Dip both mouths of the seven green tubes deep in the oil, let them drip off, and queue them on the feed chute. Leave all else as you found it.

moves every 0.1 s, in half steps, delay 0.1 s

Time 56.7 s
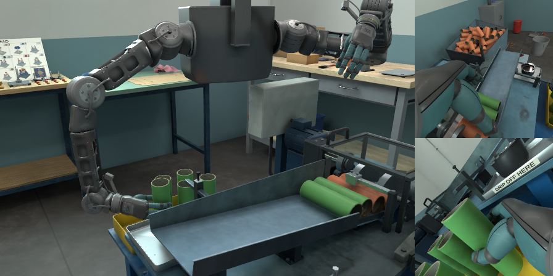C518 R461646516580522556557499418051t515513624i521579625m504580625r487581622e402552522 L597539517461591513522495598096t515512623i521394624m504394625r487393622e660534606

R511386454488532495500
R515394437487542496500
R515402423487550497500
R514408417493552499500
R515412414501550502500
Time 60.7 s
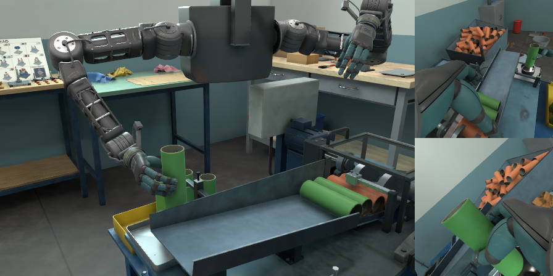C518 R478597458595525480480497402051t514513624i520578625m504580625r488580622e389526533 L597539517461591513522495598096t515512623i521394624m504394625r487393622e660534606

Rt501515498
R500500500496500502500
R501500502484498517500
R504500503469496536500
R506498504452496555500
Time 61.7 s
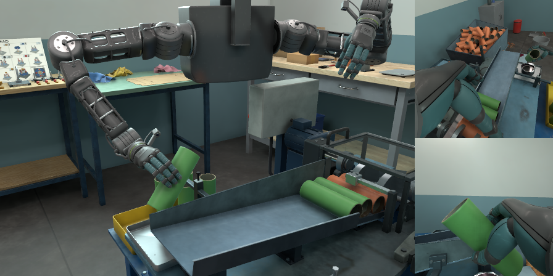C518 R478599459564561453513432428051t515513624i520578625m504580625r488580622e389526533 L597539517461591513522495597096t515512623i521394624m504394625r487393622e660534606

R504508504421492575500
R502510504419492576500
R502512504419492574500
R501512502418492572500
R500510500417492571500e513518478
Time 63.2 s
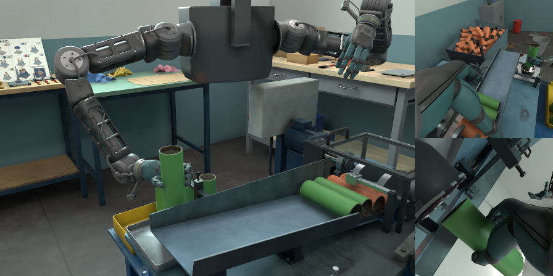C518 R477601457528478407596501528051t515512624i520578625m504579625r488580621e395535524 L597539517461591513522495597096t515512623i521394624m504394625r487393622e660534606

R501520502501500502500
R502542504
R504558503499500503500
R503560501
R500552500
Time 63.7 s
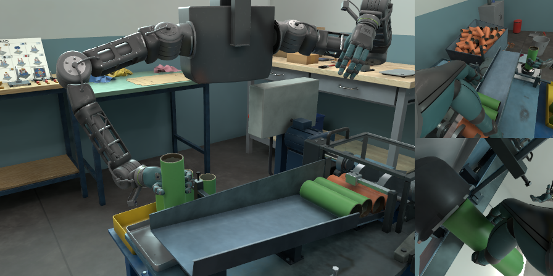C518 R477609458528478407596502528051t515512624i520578625m504579625r488580621e399542521 L597539517461591513522495598096t515512623i521394624m504394625r487393622e660534606

R498542501
R498536501
R500530500e518518487
R502518499
R502502499
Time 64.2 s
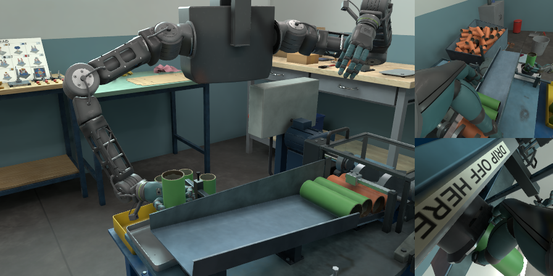C518 R477619458528478406596502528051t515512624i520578625m504579625r488580621e404547518 L597539517461591513522495597096t515512623i521394624m504394625r487393622e660534606

R500478500
R498454501
R497434499
R499428498
R502434499
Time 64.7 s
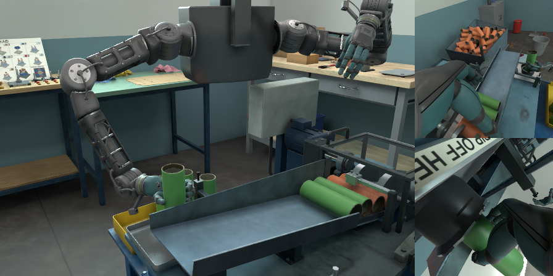C518 R477612458528478406596503528051t515512624i520578625m504579625r488580621e399542520 L597539517461591513522495597096t515512623i521394624m504394625r487393622e660534606

R500448500
R500468500
hold
hold
hold
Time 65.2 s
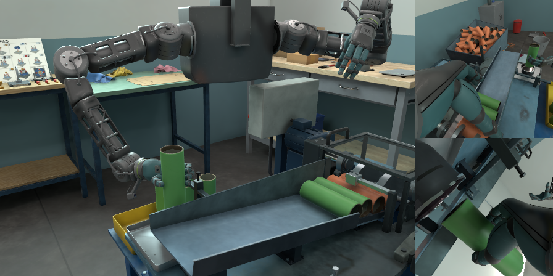C518 R477600458528478406596503528051t515512624i520578625m504579625r488580621e394535525 L597539517461591513522495598096t515512623i521394624m504394625r487393622e660534606

hold
R500500500
R500500500
hold
hold
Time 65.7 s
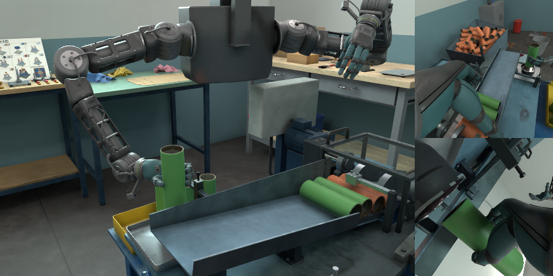C518 R477600458528478407596503528051t515512624i520578625m504579625r488580621e394535525 L597539517461591513522495597096t515512623i521394624m504394625r487393622e660534606

hold
hold
hold
hold
hold
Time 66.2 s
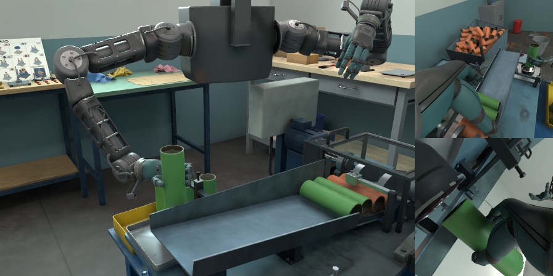C518 R477600458528478407596503528051t515512624i520578625m504579625r488580621e394535525 L597539517461591513522495597096t515512623i521394624m504394625r487393622e660534606

hold
hold
hold
hold
hold
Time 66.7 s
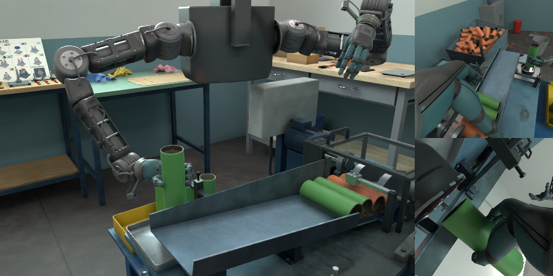C518 R477600458528478407596503528051t515512624i520578625m504579625r488580621e394535525 L597539517461591513522495597096t515512623i521394624m504394625r487393622e660534606

hold
hold
hold
hold
hold
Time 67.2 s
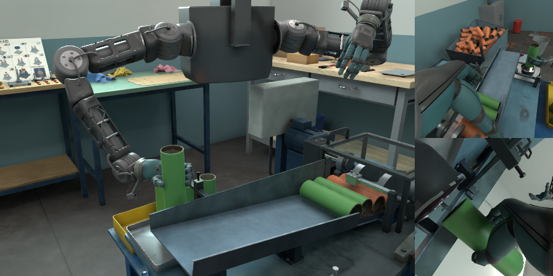C518 R477600458528478407596503528051t515512624i520578625m504579625r488580621e394535525 L597539517461591513522495597096t515512623i521394624m504394625r487393622e660534606

hold
hold
hold
R513486500511486499500
R529470499521472498500
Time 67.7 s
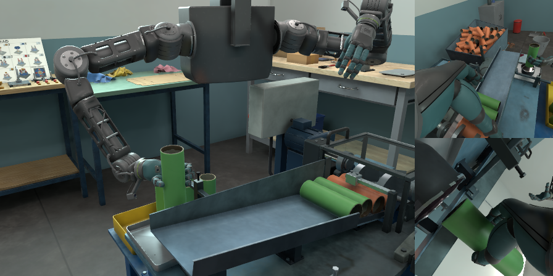C518 R477600458529479407596502529051t515512624i520578625m504579625r488580621e394534525 L597539517461591513522495597096t515512623i521394624m504394625r487393622e660534606

R542456495532458497500
R552452492538450496500
R561452492540448500500
R564456490542448504500
R572460488547450508500e528492453
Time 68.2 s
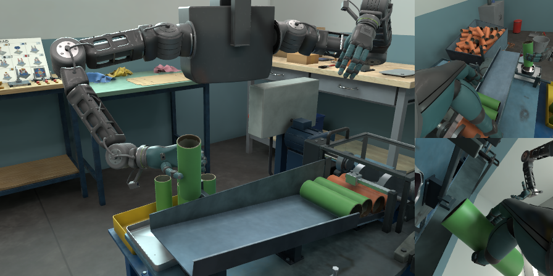C518 R489591457559501420580489559051t515512624i520578625m504579625r488580621e393530526 L597539517461591513522495598096t515512623i521394624m504394625r487393622e660534606

R584464485549450513500
R603470478549454522500
R619484474549458531500
R630500473545468540500
R632516472539480547500e632462398
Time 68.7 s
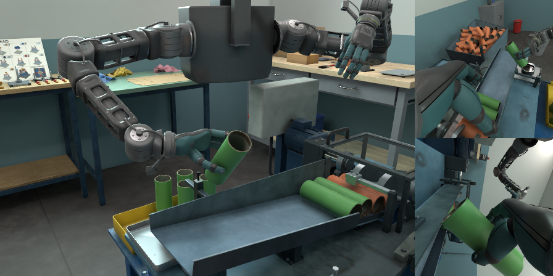C518 R514584454583538459554469579051t515512624i520578625m504579625r488580621e407528508 L597539517461591513522495597096t515512623i521394624m504394625r487393622e660534606

R630528478533490553500
R628536488530496556500
R625546509529506557500
R617554529526516556500
R593570547521524550500e617484484
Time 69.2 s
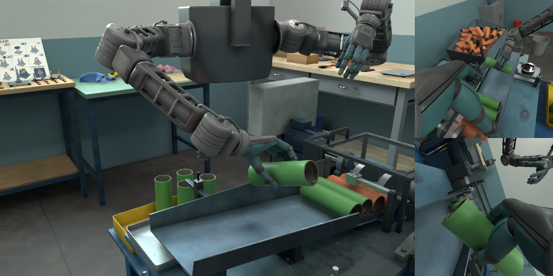C518 R550595453553583485563472573051t515512624i520578625m504579625r488580621e452516485 L597539517461591513522495597096t515512623i521394624m504394625r487393622e660534606

R571584556514528542500e589504494
R542588548510524529500e564520497
R525576528505514515500e547530499
R510560511502506508500e523534502
R503544505502504504500e516528501
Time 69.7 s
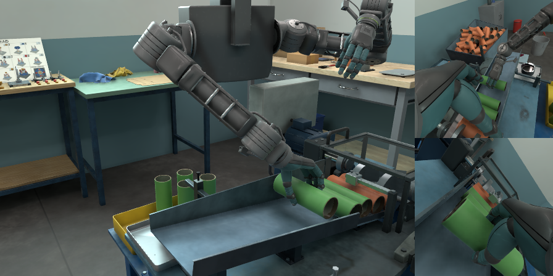C518 R563614463526596488580485558051t515512624i520578625m504579625r488580621e468519485 L597539517461591513522495597096t515512623i521394624m504394625r487393622e660534606

R501532502e505524502
R501530502e505522502
R501522502
R498508501t500515498i500492499m501495500
hold
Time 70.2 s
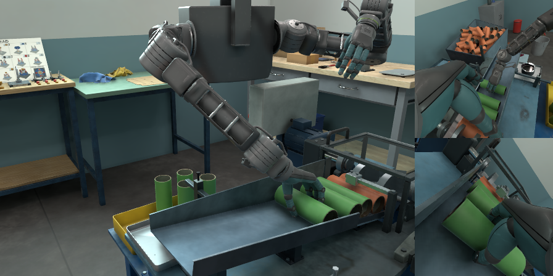C518 R564622464525596489581486556050t514513624i520578625m504579625r488580621e470525485 L597539517461591513522495597096t515512623i521394624m504394625r487393622e660534606

hold
R498506501t500507500i500496500m500497500r500499500
R498504501t500499500i499500500m499500499r500499500
R498502501t500497500i500502500m499502499r500502500
R496494502t500495500i500504500m500504499r500504500
